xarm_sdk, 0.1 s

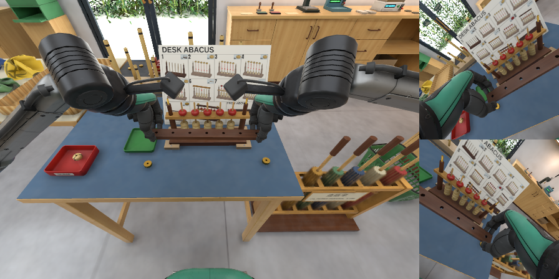R 447 -119 189, 0 0 -100, 100 1 0, 23, tips 15 26 124, 23 64 125, 6 64 125, -10 42 56, -22 41 52. L 445 138 192, 0 0 -100, -100 -1 0, 23, tips 15 -27 124, 24 -66 125, 6 -66 125, -10 -43 56, -22 -42 51. Base. Camera 158 0 474, 68 0 -74, 0 -100 0
right.set_servo_cartesian([447.4, -118.8, 189.0, -179.8, -0.1, 90.8])
right.set_gripper_position(205)
right.move_thumb(15.1, 25.8, 124.5)
right.move_index(23.4, 64.0, 125.3)
right.move_middle(5.8, 63.9, 125.1)
right.move_ring(-10.2, 41.9, 56.2)
right.move_little(-21.7, 41.2, 51.5)
left.set_servo_cartesian([444.9, 137.8, 191.9, 179.8, 0.1, -89.3])
left.set_gripper_position(206)
left.move_thumb(15.0, -27.5, 124.2)
left.move_index(23.7, -65.6, 125.3)
left.move_middle(6.1, -66.0, 124.9)
left.move_ring(-10.0, -42.9, 55.9)
left.move_little(-22.1, -42.0, 50.8)
base.move(0.0, 0.0, 0.0)

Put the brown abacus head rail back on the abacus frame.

right.set_servo_cartesian([492.6, -119.7, 213.6, -179.7, 0.0, 90.9])
right.set_gripper_position(77)
right.move_thumb(16.1, 40.7, 121.0)
right.move_index(22.5, 57.1, 123.0)
right.move_middle(5.5, 56.6, 122.3)
right.move_ring(-10.4, 42.1, 55.8)
right.move_little(-20.9, 40.4, 52.4)
left.set_servo_cartesian([490.1, 138.0, 216.6, 179.6, 0.0, -89.3])
left.set_gripper_position(74)
left.move_thumb(16.2, -41.2, 120.6)
left.move_index(22.7, -58.1, 123.4)
left.move_middle(6.3, -60.2, 123.0)
left.move_ring(-10.0, -43.1, 55.8)
left.move_little(-21.8, -42.0, 50.8)
